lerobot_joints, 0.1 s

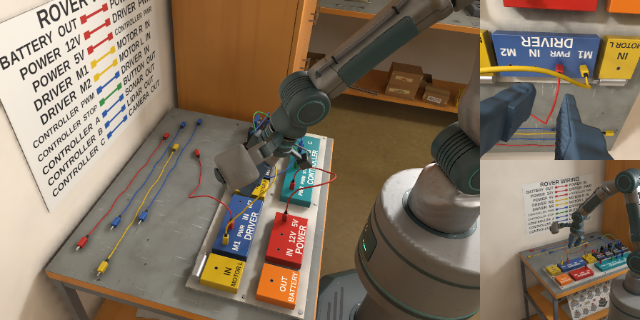R joints -21 10 126 -10 24 43, 489 158 174, 34 6 -94, 22 97 14, 26. Torso joints 53. Base. Camera 391 710 726, 16 -75 -65, -97 -25 5
{"j1.pos": -21.0, "j2.pos": 10.5, "j3.pos": 125.8, "j4.pos": -9.6, "j5.pos": 24.3, "j6.pos": 43.2, "grip.pos": 29, "t1.pos": 53.0, "forward.pos": 0.0, "left.pos": 0.0, "turn_left.pos": 0.0}

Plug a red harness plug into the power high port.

{"j1.pos": -17.7, "j2.pos": 10.7, "j3.pos": 121.8, "j4.pos": -20.4, "j5.pos": 27.8, "j6.pos": 56.2, "grip.pos": 29, "t1.pos": 52.9, "forward.pos": 0.1, "left.pos": 0.1, "turn_left.pos": 0.0}
